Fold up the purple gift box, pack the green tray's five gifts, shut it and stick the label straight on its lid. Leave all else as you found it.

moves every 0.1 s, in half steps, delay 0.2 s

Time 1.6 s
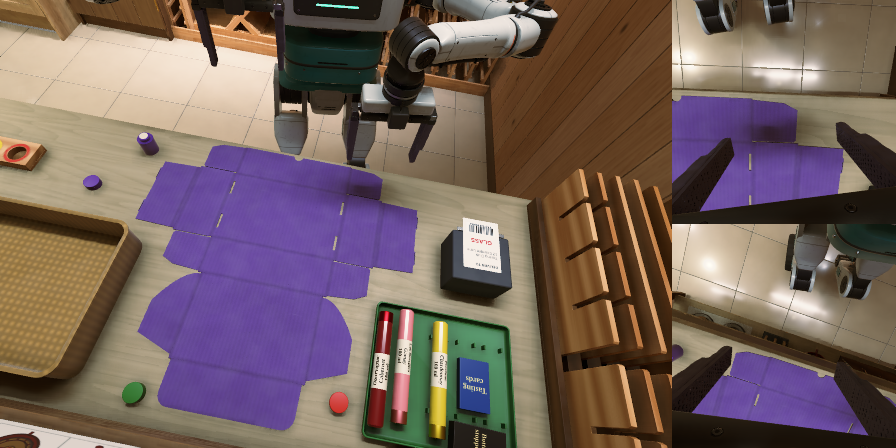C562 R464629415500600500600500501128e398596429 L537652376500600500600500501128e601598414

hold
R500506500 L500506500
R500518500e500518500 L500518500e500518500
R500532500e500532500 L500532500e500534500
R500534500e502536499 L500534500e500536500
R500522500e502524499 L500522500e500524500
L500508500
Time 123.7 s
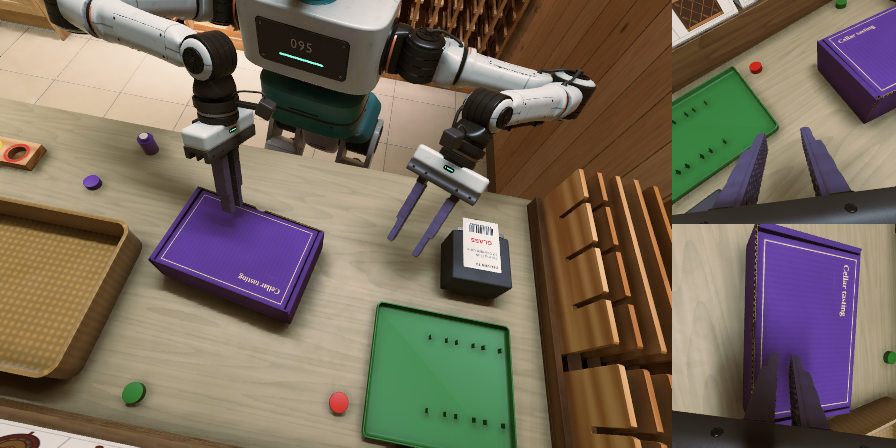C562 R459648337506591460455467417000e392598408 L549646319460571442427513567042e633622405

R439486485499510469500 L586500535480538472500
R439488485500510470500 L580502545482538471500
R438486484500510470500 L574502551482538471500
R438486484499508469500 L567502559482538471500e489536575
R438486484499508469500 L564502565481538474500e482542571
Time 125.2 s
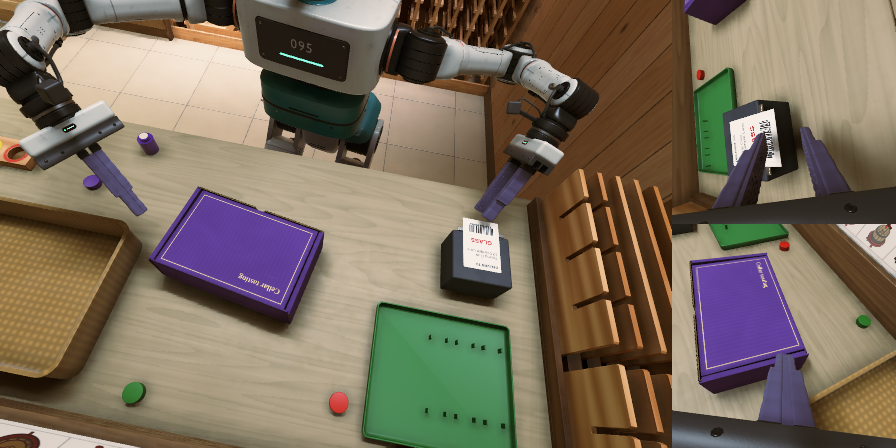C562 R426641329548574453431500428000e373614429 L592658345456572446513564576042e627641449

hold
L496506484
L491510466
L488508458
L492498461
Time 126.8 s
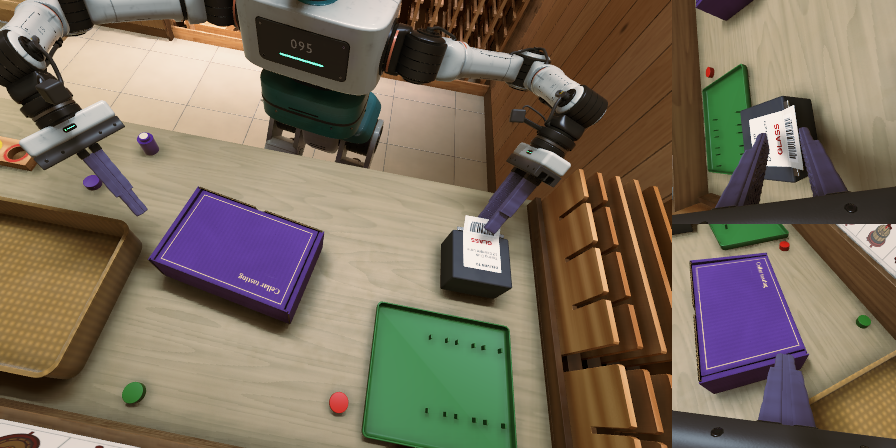C562 R426641329548574453431500428000e373614429 L590654336456572446513564575028e631638439

hold
hold
hold
hold
L500458504
L499418510
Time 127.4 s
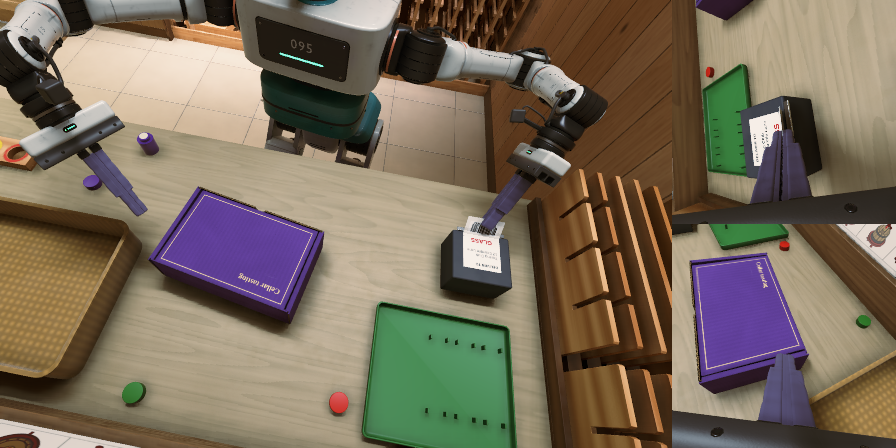C562 R426641329548574453431500428000e373614429 L590654336456572446513564575000e631637439

L485408510e511482457
L464418506e510482449
L435446497500502500500e509478445
L412476494500504500500
L403490490500504500500
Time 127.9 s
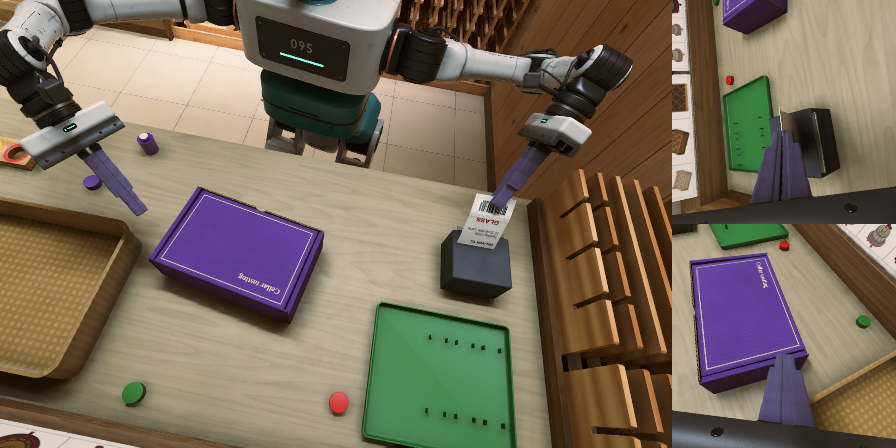C562 R426641329548574453431500428000e373614429 L582634337456572447514564576000e634632428

L401496491501504502500
L400498489499504503500
L401498491498504501500
L401496491498504501500
L401496491498506501500
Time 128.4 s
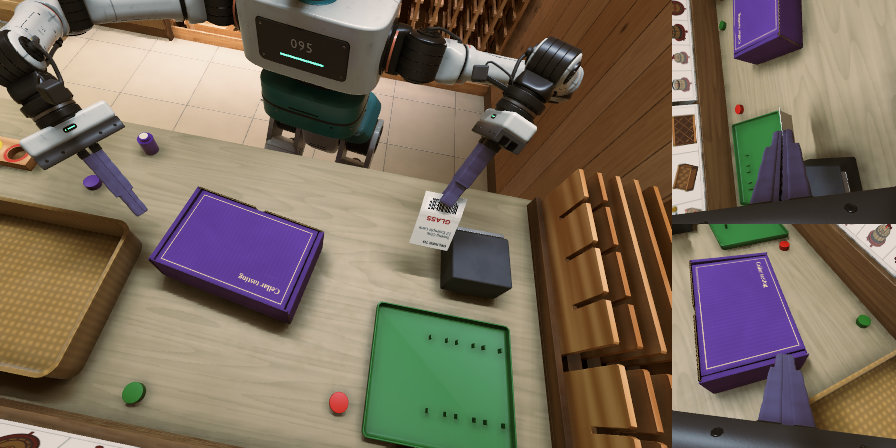C562 R426641329548574453431500428000e373614429 L555632335454572448516564575000e634624411

L403498490
L403498490500504500500
L401496491501504502500
L400496489499504503500e446468411
L403496490498504501500
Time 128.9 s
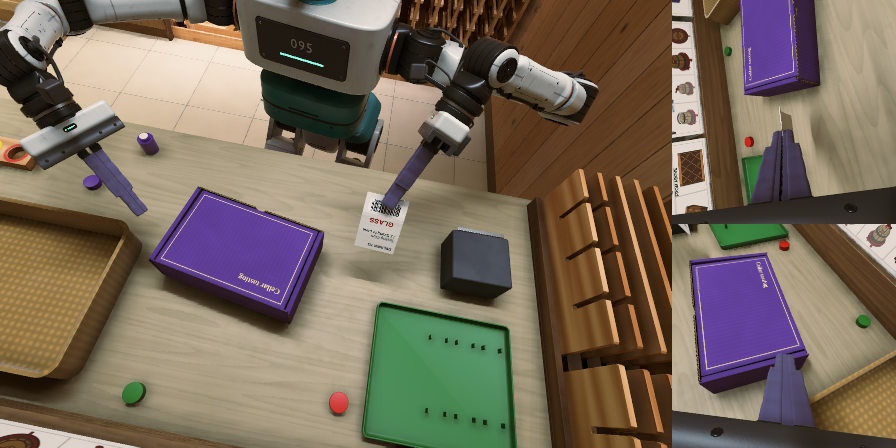C562 R426641329548574453431500428000e373614429 L528632332452573450519564575000e625616384

L403496490498504501500
L401498491500504500500
L401498491500504500500
L401496491498504501500
L403496490499504503500e418476451
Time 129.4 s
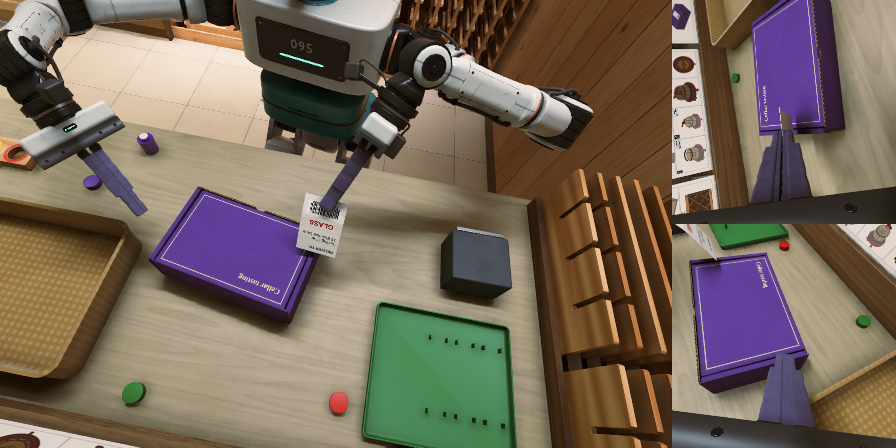C562 R426641329548574453431500428000e373614429 L503631329451573452522564574000e609609366

L403498490499504503500e416476460
L403496490498504501500
L401496491498504501500
L406496490498504501500
L430498493
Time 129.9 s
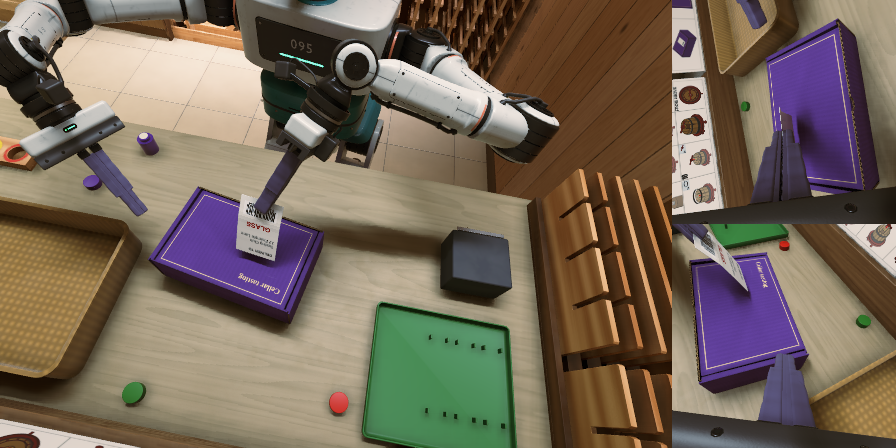C562 R426641329548574453431500428000e373614429 L473630327449572453524564573000e580602351

L458498494
L482498496
hold
hold
hold
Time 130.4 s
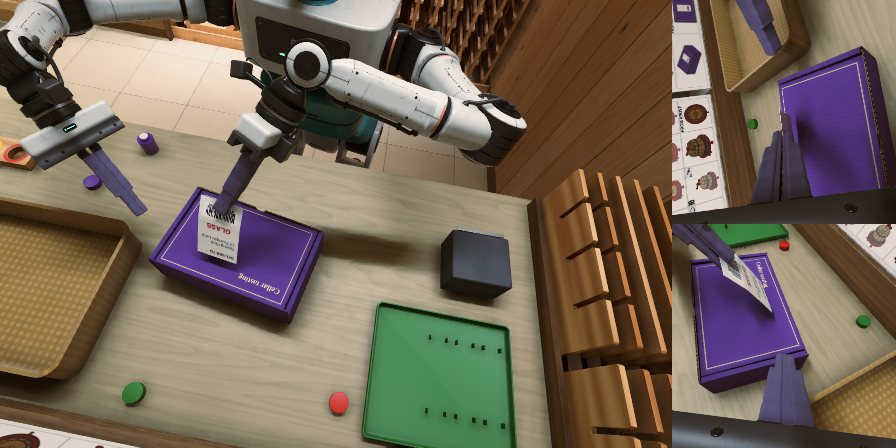C562 R426641329548574453431500428000e373614429 L463630326449572454525564573000e569601348

hold
L498514488500502500500
R505502497 L497530479
R536506482 L499536487500502500500
R567512468 L504530503
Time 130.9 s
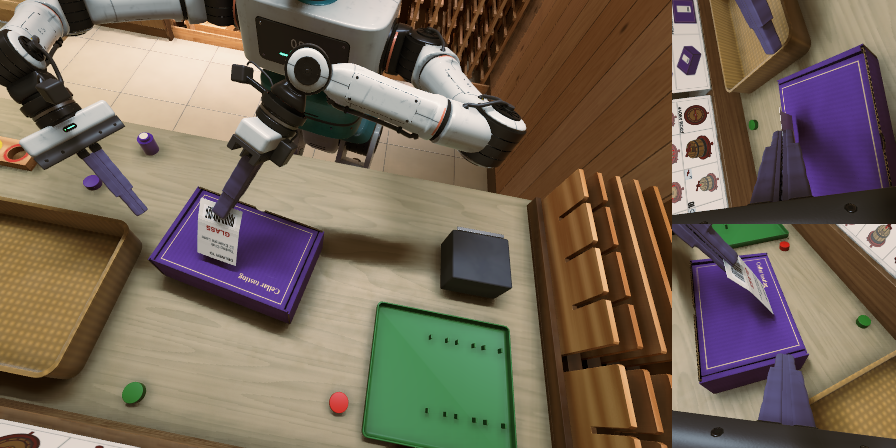C562 R426641329548574453431500428000e373614429 L462633323448572454525564572000e570603348

R582514462500502500500 L510530518
R581516460 L510530526
R579516461e535492451 L509534529
R577520462500502500500e537494452 L509536525501500497500
R576532467e538498454 L509540520
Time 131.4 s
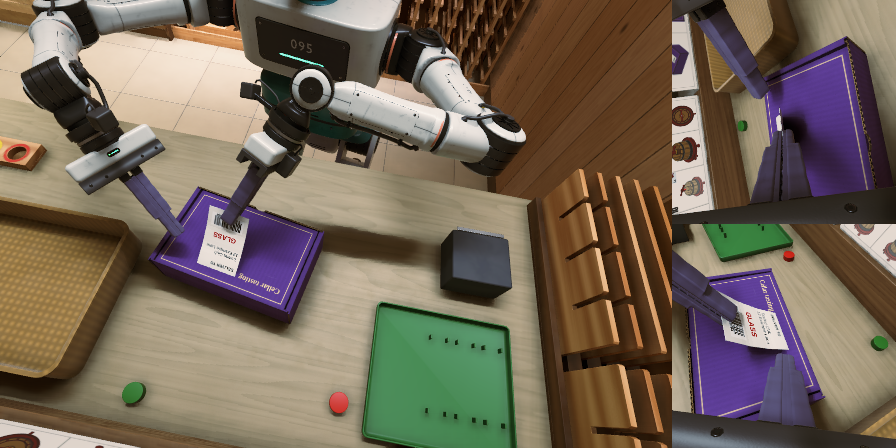C562 R447645319548574453430500429000e381613415 L464642328448572454526565572000e573607348

R568544474e531510465 L504540516
R540534485 L503532510
R513520495 L500518504
R500514500 L499508503
R498514501
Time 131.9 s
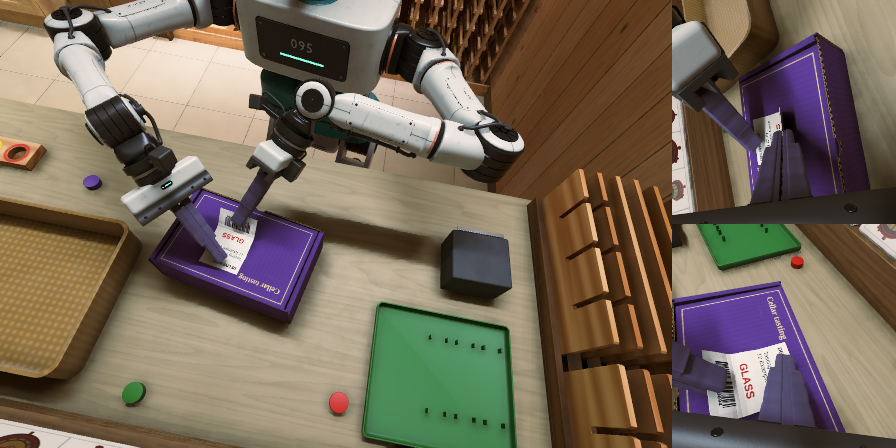C562 R460653313547575453429500429000e388614407 L465651331448572454526564572000e573610347

R498512501
R498512501 L500502500500500500515
hold
L502500499
hold
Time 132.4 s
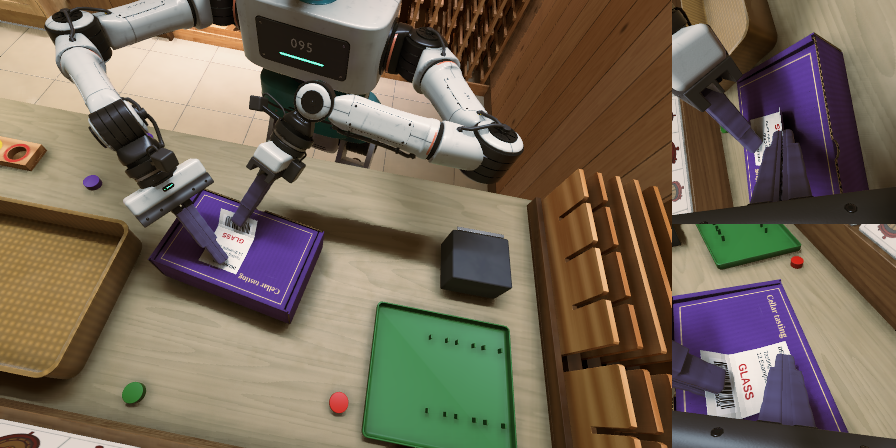C562 R460654313548574452429500429000e388615408 L465651332448572454526564572013e573611347

hold
hold
hold
hold
hold
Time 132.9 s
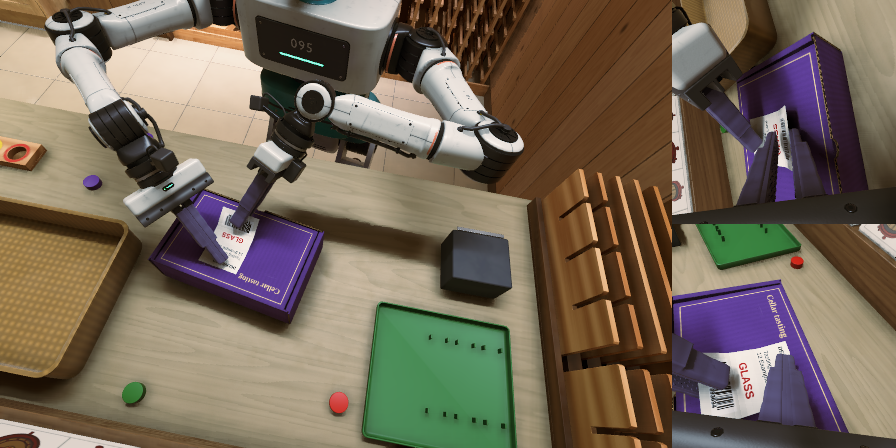C562 R460654313548574452429500429000e388616408 L466651331448572454526564572015e574611347

L499502498
hold
hold
L499500498
L504498503500500500525
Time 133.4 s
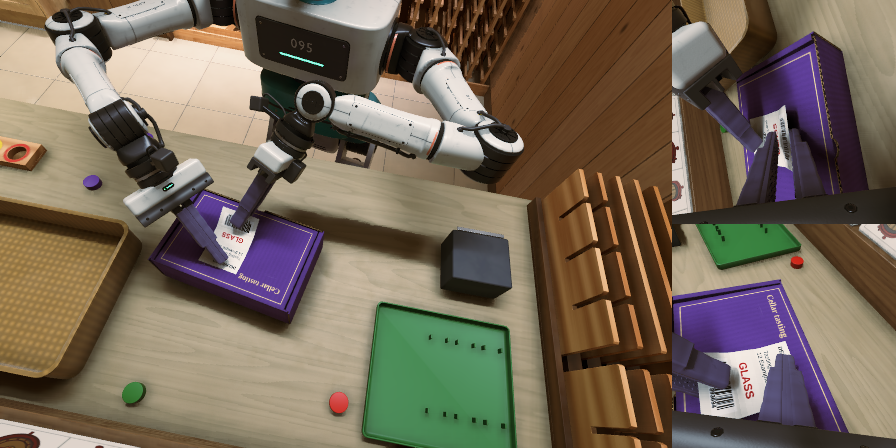C562 R460654313548574452429500429000e388616408 L466651331448572454526564572015e574611347

L521484521
L540472535e536478512
L560470522
R499510503 L572476499
R503496510 L576480485
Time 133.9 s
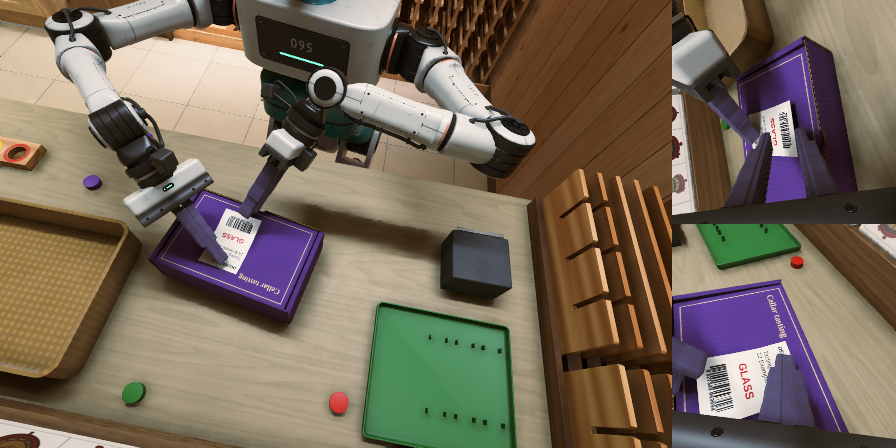C562 R460654313548573452429500429000e388615408 L474646336448572454526565572040e581608350

R507484521 L576480481
R514480538 L576478481
R515492549 L577478483
R509506534 L576480481
R504514511500500500500 L570482482
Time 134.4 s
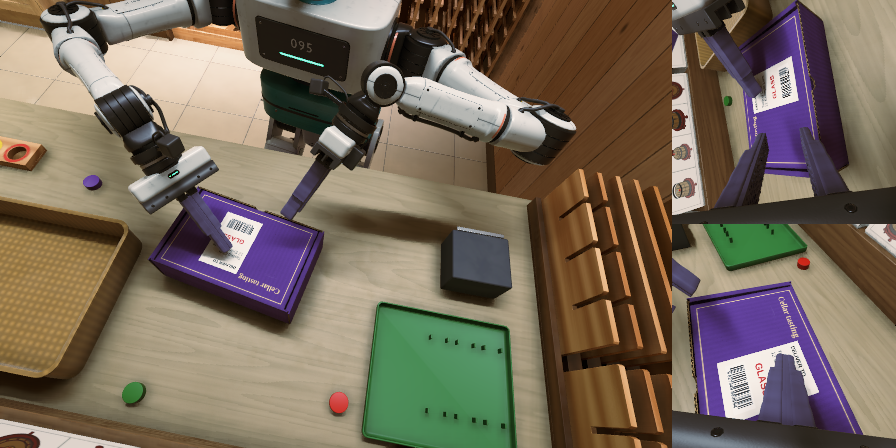C562 R463652321547574453429500429000e385613411 L495640332448572454526565572040e603610360

R503518501 L544490489
R500518500
R500514500
R498510501
R502496508
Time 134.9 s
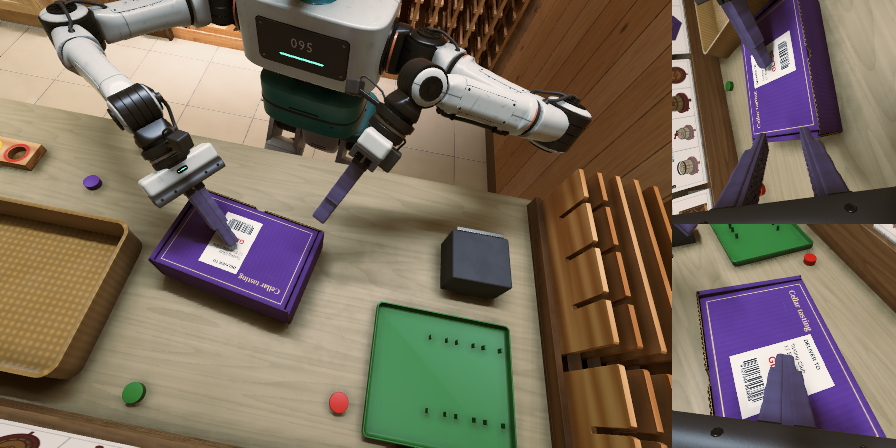C562 R464654322548574452429500429000e384615412 L505637329448572454526564572040e611612367

R507482521
R514478538
R515490549
R511506533
R504516511
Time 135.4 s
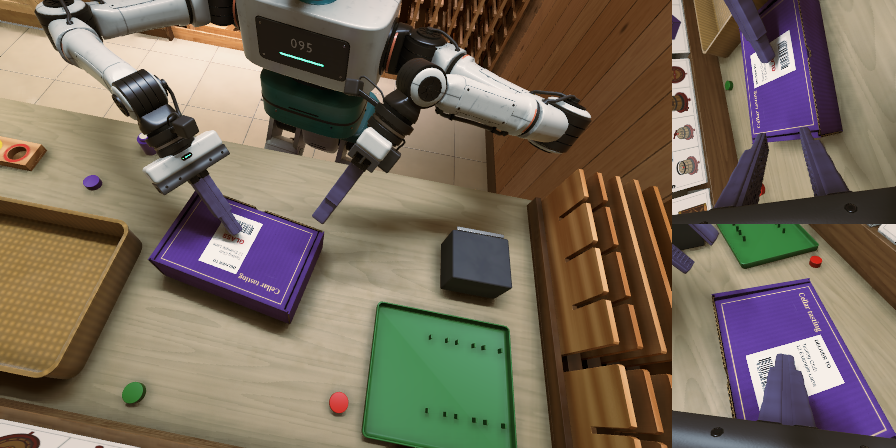C562 R466651329547574452429500429000e382612415 L505638329448572454526564572040e611612367

R501520502
R500518500
R500512500
R500512500
hold
